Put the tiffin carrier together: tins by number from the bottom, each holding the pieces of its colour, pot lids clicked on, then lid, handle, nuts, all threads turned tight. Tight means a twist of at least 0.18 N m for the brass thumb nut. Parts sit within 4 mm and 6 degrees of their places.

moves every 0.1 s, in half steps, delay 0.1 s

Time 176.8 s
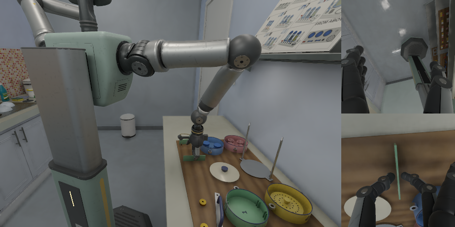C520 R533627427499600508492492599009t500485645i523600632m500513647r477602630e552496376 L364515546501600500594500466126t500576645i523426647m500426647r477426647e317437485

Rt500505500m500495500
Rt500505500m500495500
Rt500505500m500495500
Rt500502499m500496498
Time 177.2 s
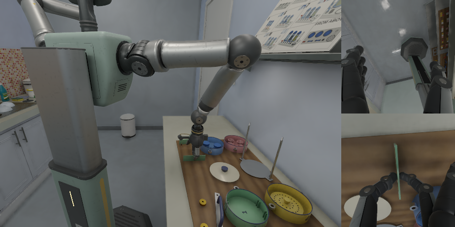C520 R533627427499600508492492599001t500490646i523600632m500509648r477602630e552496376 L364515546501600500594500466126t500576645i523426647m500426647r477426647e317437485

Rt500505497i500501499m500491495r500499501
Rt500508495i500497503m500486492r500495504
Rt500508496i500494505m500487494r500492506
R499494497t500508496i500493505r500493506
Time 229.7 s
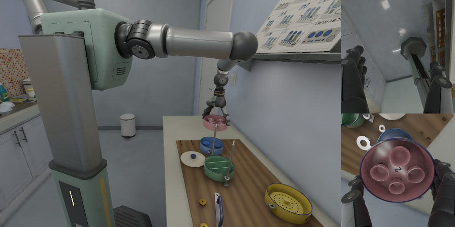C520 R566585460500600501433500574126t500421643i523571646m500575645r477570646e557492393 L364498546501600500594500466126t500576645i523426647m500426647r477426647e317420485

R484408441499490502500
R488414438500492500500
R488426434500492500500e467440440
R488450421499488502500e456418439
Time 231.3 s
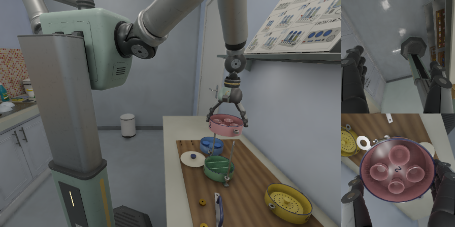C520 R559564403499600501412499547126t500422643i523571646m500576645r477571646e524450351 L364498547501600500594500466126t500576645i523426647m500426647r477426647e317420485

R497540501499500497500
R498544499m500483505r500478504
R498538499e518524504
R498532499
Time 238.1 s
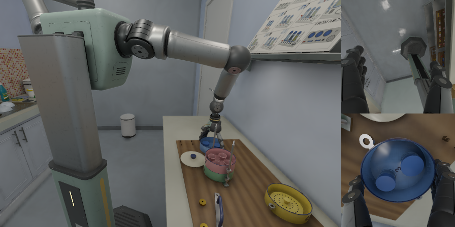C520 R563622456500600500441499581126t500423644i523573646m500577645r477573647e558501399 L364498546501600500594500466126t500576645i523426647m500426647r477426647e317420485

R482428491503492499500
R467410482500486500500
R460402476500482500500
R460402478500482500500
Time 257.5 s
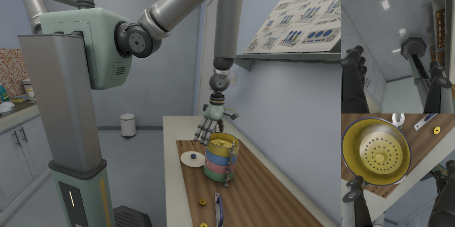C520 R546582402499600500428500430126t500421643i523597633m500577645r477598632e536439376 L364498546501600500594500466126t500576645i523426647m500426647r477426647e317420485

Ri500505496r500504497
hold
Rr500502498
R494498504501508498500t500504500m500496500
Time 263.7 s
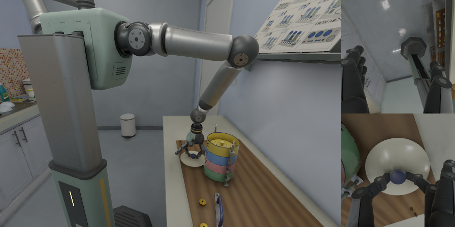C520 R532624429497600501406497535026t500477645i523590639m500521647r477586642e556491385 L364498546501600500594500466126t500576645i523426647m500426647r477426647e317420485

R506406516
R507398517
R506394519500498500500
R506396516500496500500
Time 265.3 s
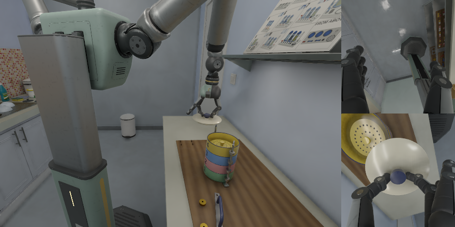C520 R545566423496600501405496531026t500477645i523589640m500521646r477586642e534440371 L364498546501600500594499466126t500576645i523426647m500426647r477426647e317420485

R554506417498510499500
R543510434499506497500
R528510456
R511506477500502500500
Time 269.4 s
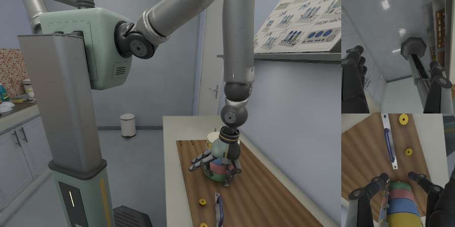C520 R543603356494600502404494527039t500471645i523602629m500528647r477601631e534455358 L364498546501600500594499466126t500576645i523426647m500426647r477426647e317420486

R493546441500490500500
R496530458500492500500r500501499
R497514479
hold
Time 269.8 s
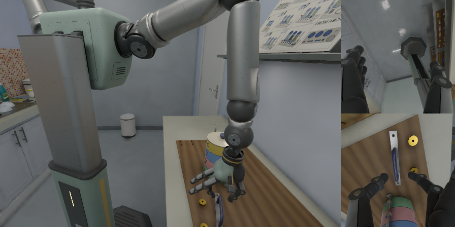C520 R542610347494600502402493521039t500471645i523602629m500528647r477602629e537462358 L364498546501600500594499466126t500576645i523426647m500426647r477426647e317420486

hold
hold
hold
hold
R501514498t500504500m500496500
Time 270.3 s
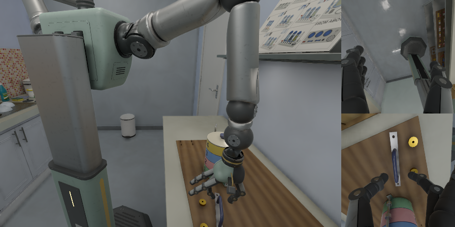C520 R542610347494600502402494521039t500471645i523602629m500528647r477602629e537463358 L364498546501600500594500466126t500576645i523426647m500426647r477426647e317420486

R504530500500502500500t500505500m500495500e509530500
R505542503t500505500m500495500
R504544502498502499500t500502500
R502538501t500506499i500498502m500491498r500498502e531538528
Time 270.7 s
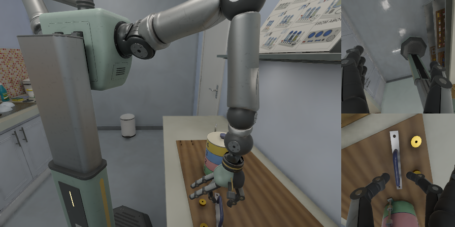C520 R543617347494600502403494522030t500475645i523602629m500523647r477602629e541471359 L364498546501600500594500466126t500576645i523426647m500426647r477426647e317420485

R498524499t500501500i500500499m500499500r500501500e534532539
R496512498t500506499i500499501m500493498r500499502
Rt500500501i500501499m500502501r500501500
Rt500500501i500503497
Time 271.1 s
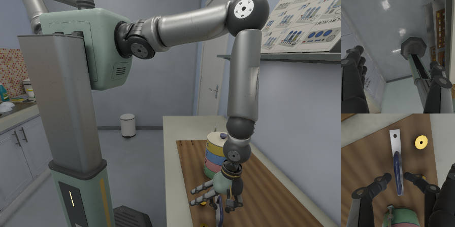C520 R544622348494600501403494523021t500479645i523600631m500518646r477602630e545476364 L364498546501600500594500466126t500576645i523426647m500426647r477426647e317420485

Rt500499500i500502498
Ri500502498
Ri500503497
R498498499t500504500i500502498m500496500
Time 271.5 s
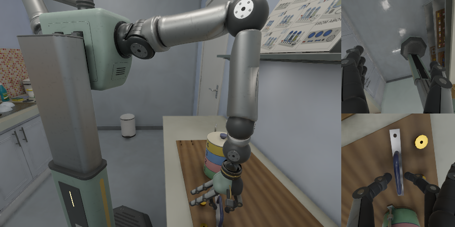C520 R544622347494600501403494523024t500478645i523600631m500520647r477602630e545476364 L364498546501600500594500466126t500576645i523426647m500426647r477426647e317420485

Rt500505500m500495500e504498506
Rm500495500
R498498499t500505500m500494500
Rt500505500m500495500
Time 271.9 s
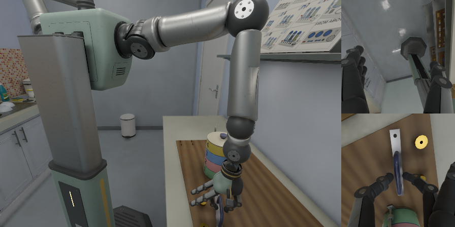C520 R544622347494600501403494523014t500483645i523600632m500515647r477602630e546476365 L364498546501600500594500466126t500576645i523426647m500426647r477426647e317420485

Rt500505500m500494500
Rt500505500m500494500
Rt500502499m500496498
Rt500506497i500501499m500489495r500499501
Rt500510495i500498502m500483491r500496504
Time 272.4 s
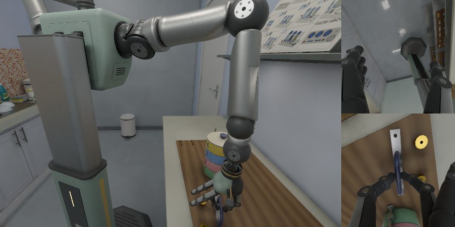C520 R544622347494600501403494523008t500486645i523600632m500511647r477602630e546476365 L364498546501600500594500466126t500576645i523426647m500426647r477426647e317420485

Rt500512494i500494504m500481490r500492506
Rt500512495i500493505m500481491r500492506
Ri500494505r500494505
Ri500493504r500493504
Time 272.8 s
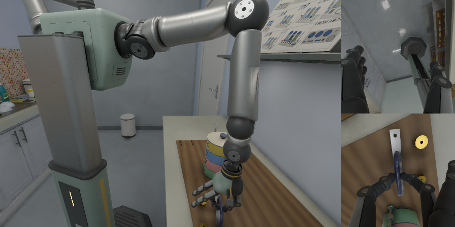C520 R544622347494600501403494523005t500487644i523594636m500510646r477595636e546476365 L364498546501600500594500466126t500576645i523426647m500426647r477426647e317420485

Ri500493504r500493504
R496486498i500494504r500494504e498490499
R497468501500498500500i500493504r500493504e496470503
R493448514500492500500e487446498
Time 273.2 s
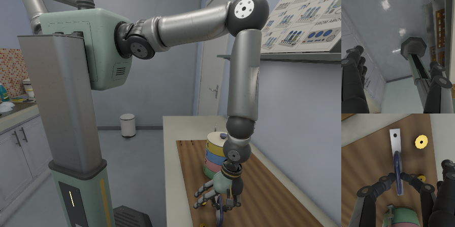C520 R544621347494600501403494523005t500487644i523586641m500510646r477587640e546475365 L364498546501600500594500466126t500576645i523426647m500426647r477426647e317420485

R490432539500484500500i500497502e478426496
R486422556501478498500i500498501r500496502
R484422565500474500500
R485428568502472501500i500499500r500497501
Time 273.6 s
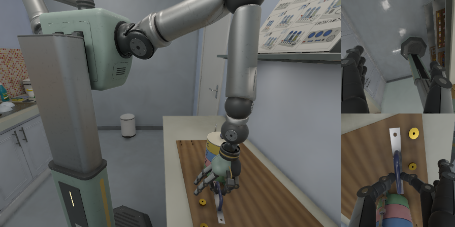C520 R541606356494600500401495510005t500487644i523581644m500510646r477581644e540455365 L364498546501600500594500466126t500576645i523426647m500426647r477426647e317420485

R489426568502470501500
R492426567500472500500i500499500r500498501
R493424565500472500500
R496422563500472500500i500497501e462436519
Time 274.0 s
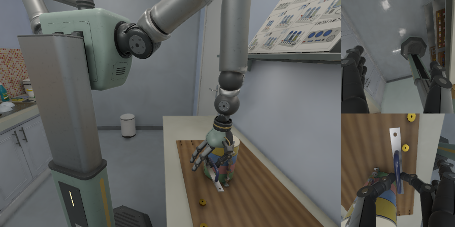C520 R540591370494600499401494490005t500487644i523580644m500510646r477578645e535443368 L364498546501600500594500466126t500576645i523426647m500426647r477426647e317420485

R502420561500470500500
R510422561502478501500
R524430561e463458511
R539438561502506501500e474474507
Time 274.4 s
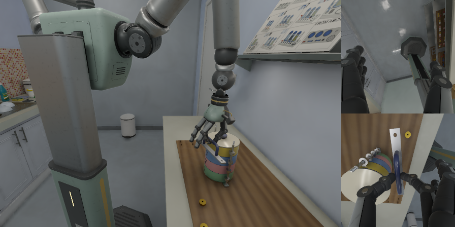C520 R541572386494600498405494470005t500487644i523578645m500510646r477578645e524427373 L363498546501600500594500466126t500576645i523426647m500426647r477426647e317420485

R551448560500518500500e489484514
R551458551500522500500e499492515
R539470539502520501500e502496510
R523482522502512501500
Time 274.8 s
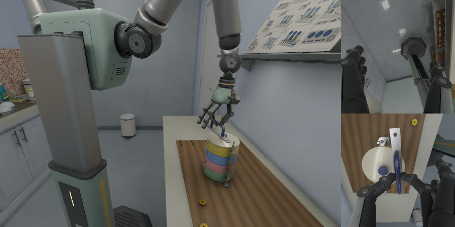C520 R552562399494600498402494482005t500487644i523578645m500510646r477578645e523424376 L364498546501600500594500466126t500576645i523426647m500426647r477426647e317420485

hold
R498496499
R496498498501500498500
hold
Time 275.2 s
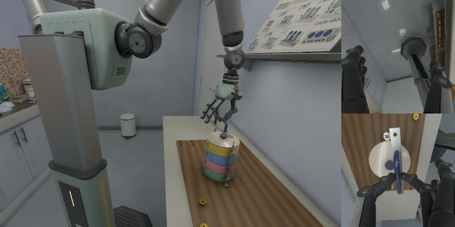C520 R554560401494600499401494485005t500487644i523578645m500510646r477578645e523424376 L364498546501600500594500466126t500576645i523426647m500426647r477426647e317420485

hold
R512502499503500495500
R524504501505500489500
R522508500507502490500
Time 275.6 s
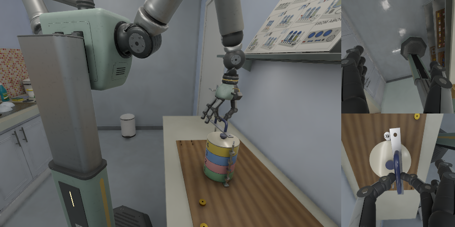C520 R555561401496600500401496485005t500487644i523578645m500510646r477578645e523425376 L364498546501600500594499466126t500576645i523426647m500426647r477426647e317420485

R516512499505502494500
R507508499502500496500
hold
hold
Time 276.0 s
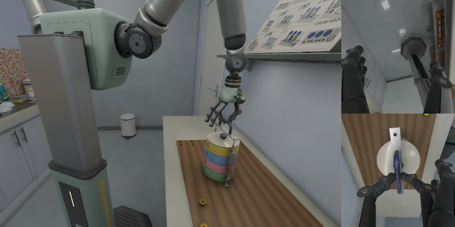C520 R559563401501600503401501486005t500487644i523578645m500510646r477578645e524427374 L364498546501600500594500466126t500576645i523426647m500426647r477426647e317420485

hold
hold
hold
hold
R497498496
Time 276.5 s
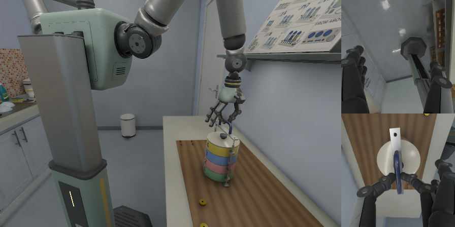C520 R559563401501600503401502486005t500487644i523578645m500510646r477578645e524427374 L364498546501600500594500466126t500576645i523426647m500426647r477426647e317420485

hold
hold
hold
R498502499
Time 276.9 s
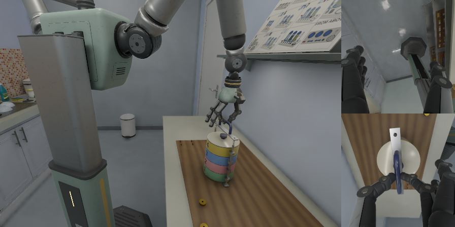C520 R559563401501600503401502486005t500487644i523578645m500510646r477578645e524427374 L364498546501600500594500466126t500576645i523426647m500426647r477426647e317420485

R498508499
R498510499
R498510499
R499508497
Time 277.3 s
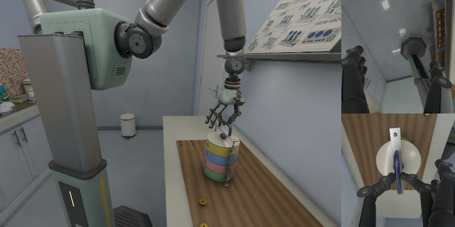C520 R559565401501600503401501486005t500487644i523578645m500510646r477578645e525428374 L364498546501600500594500466126t500576645i523426647m500426647r477426647e317420485

R499508497
R498508499
R496508498
R496508498
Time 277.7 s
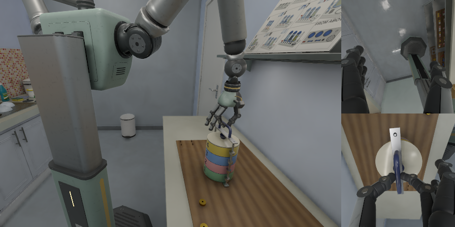C520 R559568401501600503401501486005t500487644i523578645m500510646r477578645e527430374 L364498546501600500594500466126t500576645i523426647m500426647r477426647e317420485

R498508499
R498504499
hold
hold
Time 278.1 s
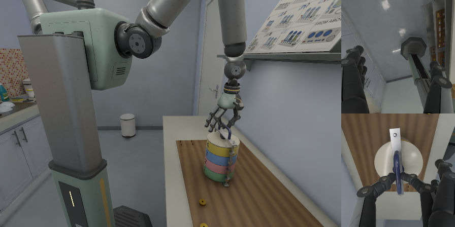C520 R559569401501600503401502486005t500487644i523578645m500510646r477578645e529431374 L364498546501600500594500466126t500576645i523426647m500426647r477426647e317420485

Rt500506498m500490496
Rt500501500m500499500
R498496499t500499500m500501500
hold
Rt500499499m500500499
Rt500499499m500500499
Rt500495500i500502499m500505500r500502499
R497496496t500491501i500512494m500509500r500513493
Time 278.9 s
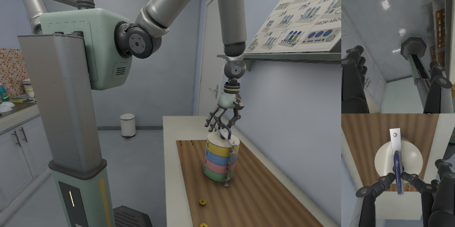C520 R559569401501600503401502486010t500485644i523578645m500513646r477578645e528431374 L364498546501600500594500466126t500576645i523426647m500426647r477426647e317420485

R497488496t500493501i500514492m500508500r500519489
R498478499t500496500i500514492m500504500r500518488
R498472499i500513491
R496474498i500510492r500505496
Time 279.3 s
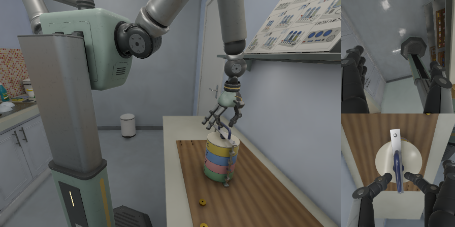C520 R559567401501600503401502486024t500478645i523590638m500520646r477595636e527429374 L364498546501600500594500466126t500576645i523426647m500426647r477426647e317420485

R496484498i500508493r500506494
Ri500505496r500508493
Rr500504496
Rr500504496
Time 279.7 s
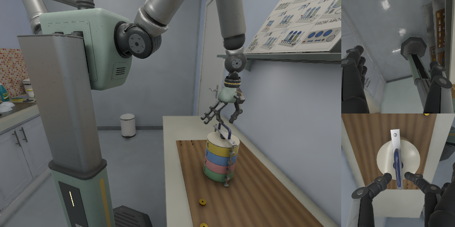C520 R558563401501600503401502486025t500478644i523602629m500520646r477599632e524427374 L363498546501600500594499466126t500576645i523426647m500426647r477426647e317420485

Rr500504496
Rr500502498
R501498503 B500501499
R505498512500498500500 B498503495
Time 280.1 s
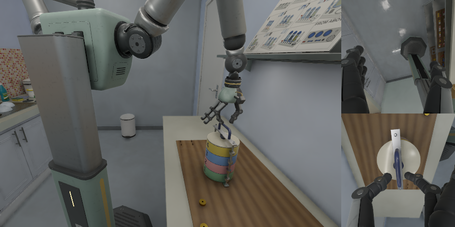C520 R559563401501600503401502486025t500478644i523602629m500520646r477598633e524427374 L364498546501600500594500466126t500576645i523426647m500426647r477426647e317420485

R512498521500496500500r500505495 B496505491
R516498530501494498500 B495507487
R520498536501492498500 B494509484
R522498542500492500500 B493511481
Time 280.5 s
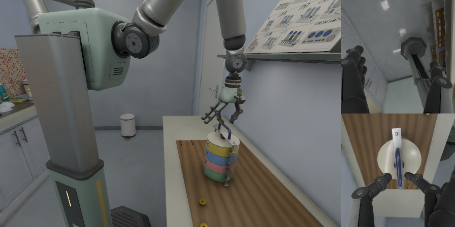C520 R559563402501600503401502486025t500478644i523602629m500520646r477598634e523428372 L365498547501600500593500463126t500576645i523426647m500426647r477426647e317420487

R522498542500494500500 B493511481
R524498543500494500500 B494510481
R522498537500494500500 B494509484
R516500526501494498500 B496507488
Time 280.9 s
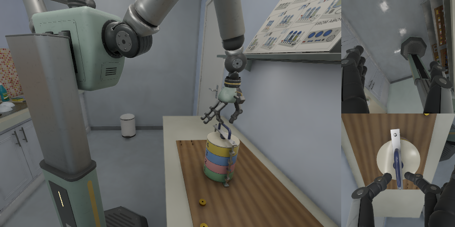C520 R559563401501600503401501486025t500478644i523602629m500520646r477598633e521431368 L367498548501600500591499458126t500576645i523426647m500426647r477426647e316420491

R510500516 B497505492
R504498506 B499502496
hold
hold
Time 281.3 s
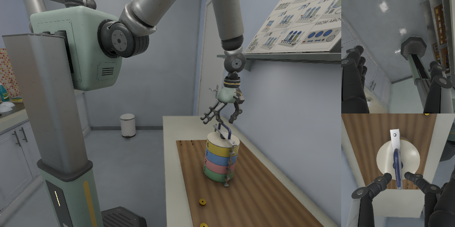C520 R558563401502600503401502486025t500478644i523602629m500520646r477598633e520433366 L368498549501600500590499456126t500576645i523426647m500426647r477426647e315420493

hold
hold
R496498498
hold
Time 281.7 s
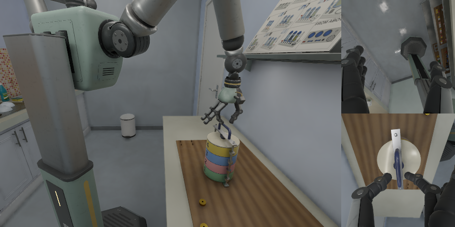C520 R559563401502600503401502486025t500478644i523602629m500520646r477598633e520433366 L368498549501600500590500456126t500576645i523426647m500426647r477426647e315420493

hold
hold
hold
R497482496t500496500m500504500
R495468488500502500500t500493500m500507500
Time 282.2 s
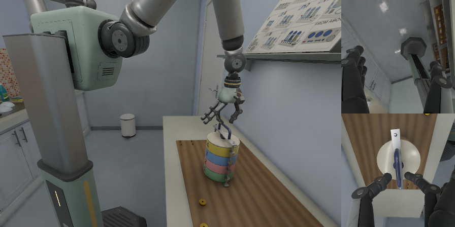C520 R559563401502600503401502486025t500478644i523602629m500520646r477598633e519432366 L368498549501600500590500456126t500576645i523426647m500426647r477426647e315420493

R484476463500510500500
R475498437500516500500
R468524420500514500500
R466546414500510500500
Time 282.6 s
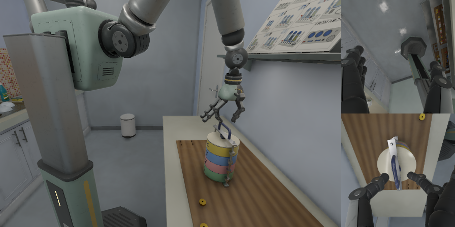C520 R555561392502600503400502494037t500472645i523602629m500527647r477598633e513429362 L368498549501600500590499456126t500576645i523426647m500426647r477426647e315420493

R466564419
R466572428
R464576431497496501500
R464576433497494501500
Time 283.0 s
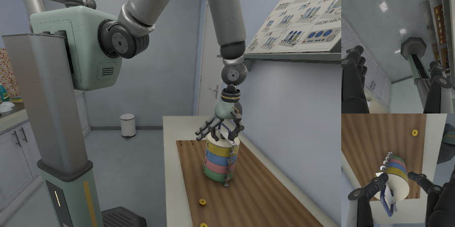C520 R548575375502600503400502497038t500471645i523602629m500527647r477598633e516436357 L368498549501600500590499456126t500576645i523426647m500426647r477426647e315420493

R462576432497494501500
R462576432498494499500
R462576432498494499500
R464576433499494502500
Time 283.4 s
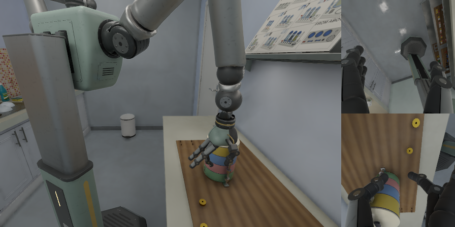C520 R540593360501600501400501492038t500471645i523602629m500527647r477598633e522448354 L368498549501600500590499456126t500576645i523426647m500426647r477426647e315420493

R464576436499494502500
R464576436498496499500
R463576435498496499500
R465572439498494499500
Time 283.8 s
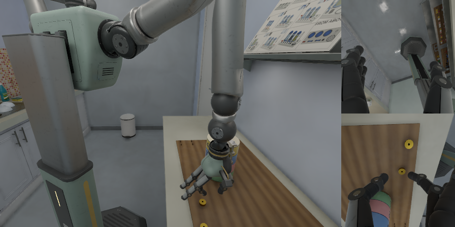C520 R534608347500600501401500488038t500471645i523602629m500527647r477598633e528460353 L368498549501600500590499456126t500576645i523426647m500426647r477426647e315420493

R473556451
R479538465500498500500e523554518
R486518482500498500500e516532517
Re505510504
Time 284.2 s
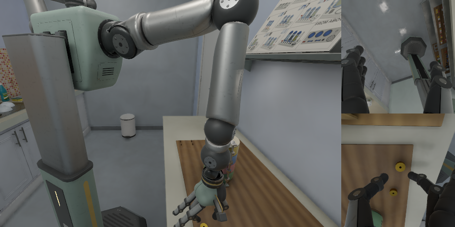C520 R528621336500600500401500484038t500471645i523602629m500527647r477598633e535477357 L368498549501600500590500456126t500576645i523426647m500426647r477426647e315420493

R498498499
hold
hold
R498502499500506500500
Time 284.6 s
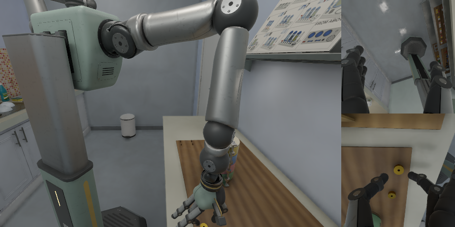C520 R528622336500600500401500484038t500471645i523602629m500527647r477598633e535477357 L368498549501600500590500456126t500576645i523426647m500426647r477426647e315420493

R497506501500512500500
R496510503500518500500e508516511
R496514503500524500500
R495522502500526500500
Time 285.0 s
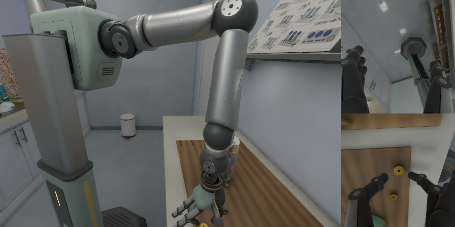C520 R528623336500600500400500492038t500471645i523602629m500527647r477598633e536478358 L368498549501600500590500456126t500576645i523426647m500426647r477426647e315420493

R498526504501522498500
R497526501500512500500
R496524500
hold
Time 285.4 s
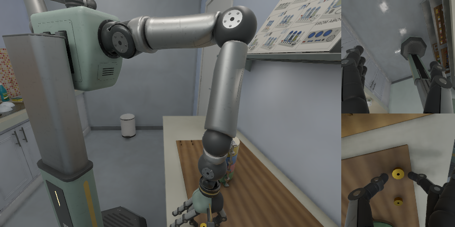C520 R527629337500600500400500508038t500471645i523602629m500527647r477598633e537485359 L368498549501600500590500456126t500576645i523426647m500426647r477426647e315420493

R498502499
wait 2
Rt500501500m500498500
Rt500504500m500495500
Rt500508500m500492500
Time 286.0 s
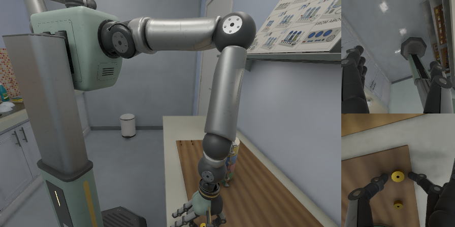C520 R527630337500600500400500508037t500471645i523602629m500527647r477598633e537487360 L368498549501600500590500456126t500576645i523426647m500426647r477426647e315420493

R497498496t500511500m500490500
Rt500511500m500490500
Rt500502500i500499501m500495499r500504496
Rt500503498i500495504m500491496r500501499
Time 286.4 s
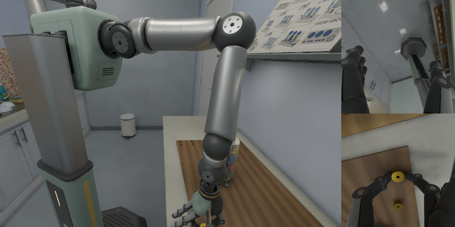C520 R527630336500600500400500508022t500479645i523602629m500519647r477598633e537486360 L368498549501600500590500456126t500576645i523426647m500426647r477426647e315420493

Rt500504498i500494505m500490496r500497502
R498500499t500508497i500494505m500489496r500495504
Rt500508498i500494505m500490497r500496503
Ri500494505r500497502
